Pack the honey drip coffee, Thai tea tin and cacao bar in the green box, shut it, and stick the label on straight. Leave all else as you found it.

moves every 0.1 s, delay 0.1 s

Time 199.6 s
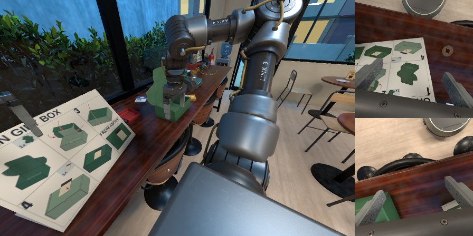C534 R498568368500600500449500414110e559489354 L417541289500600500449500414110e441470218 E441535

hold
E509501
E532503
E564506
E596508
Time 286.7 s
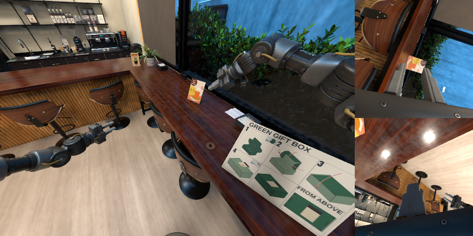C539 R544572406445574538495542410000e605526320 L399627391543520588502402521030e355573283 E500540

B522500500
B515500500
B507500500
B502500497
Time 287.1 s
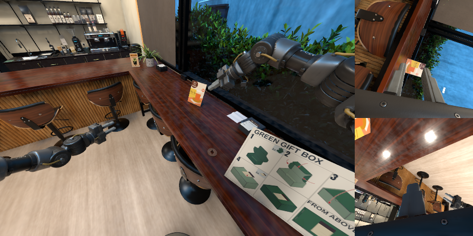C539 R544572406445574538495542409000e605526320 L399627391543520588502402521030e355573283 E500540

B500500490
B500500480
R502500500 L502500501 B500500471
R504501501 L503500502 B500500462
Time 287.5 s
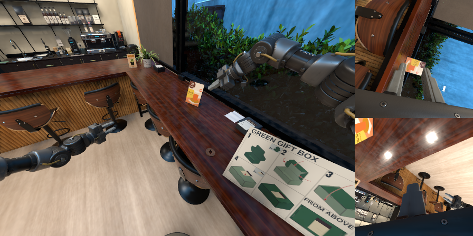C539 R545571406445574538495543410000e606526321 L399627391543519588502402521030e356573284 E500540

B500500454
L502499500 B500500446
B500500439
R501499499 B500500434
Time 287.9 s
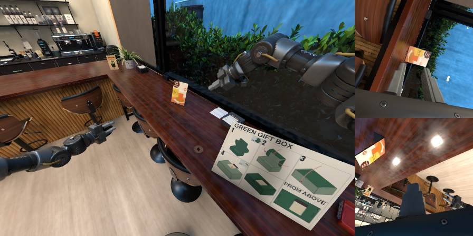C539 R545572406445574538495542410000e606526320 L399627391543520588502402521030e356573284 E500540

L501499500 B500500428
R502500500 B500500425
B500500422
B501500420
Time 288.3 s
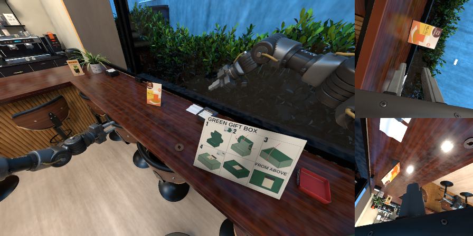C539 R545571406445574538495542410000e609526317 L400627392543520588502402521030e358573288 E500540

B501500418
B500500419
L501500500 B500500421
B500500423
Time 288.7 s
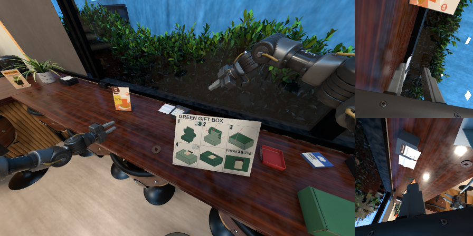C539 R545572406445574538495542410000e606526320 L400627392543520588502402521030e356573284 E500540

B500500426
L499500499 B501500431
B501500437
B500500444
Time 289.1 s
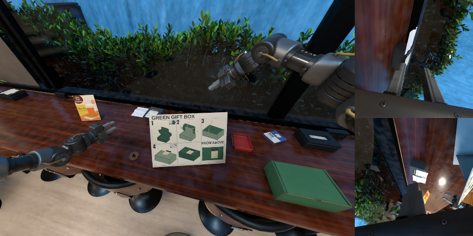C539 R545571406445574538495542410000e606526320 L400627392543520588502402521030e356573284 E500540

L499500499 B500500451
R498499499 L498499498 B500500459
B500500468
B500500477
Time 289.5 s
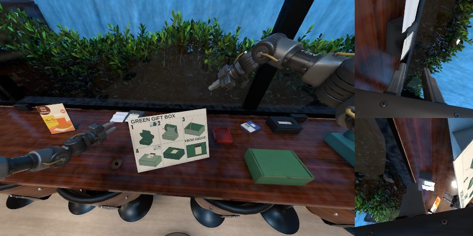C539 R545571406445574538495542410000e605526320 L399627392543520588502402521030e355573284 E500540

R498500500 B500500486
R497500500 L497500499
hold
L499500499
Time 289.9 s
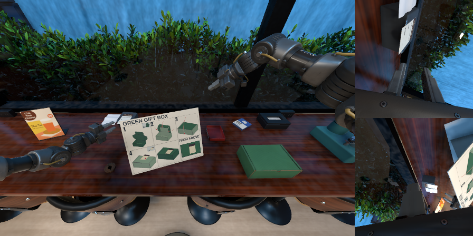C539 R545572406445574538495542410000e605526320 L399627391543520588502402521030e355573283 E500540

hold
L501500500
hold
hold
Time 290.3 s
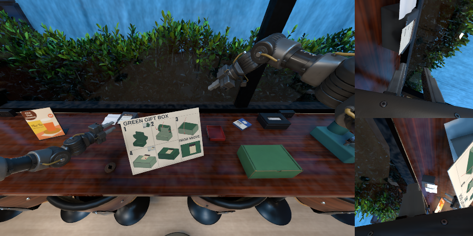C539 R544571406445574538495542410000e605526321 L399627391543520588502402521030e355573284 E500540

hold
L499500502
L493502515
L489504526500499500500
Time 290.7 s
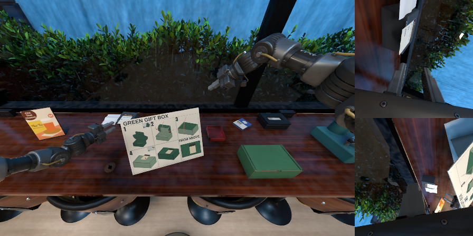C539 R544571406445574538495542410000e605526321 L399627392543520588502402521030e356573284 E500540

L493503520
L498501508
hold
hold
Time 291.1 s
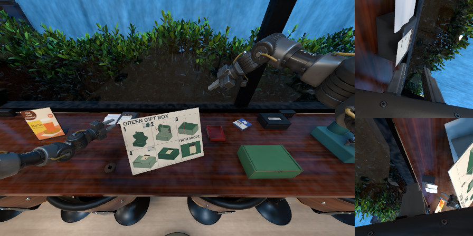C539 R544572406445574538495542410000e605526320 L396628399543520588502402521030e359576288 E500540

hold
hold
hold
L501501501
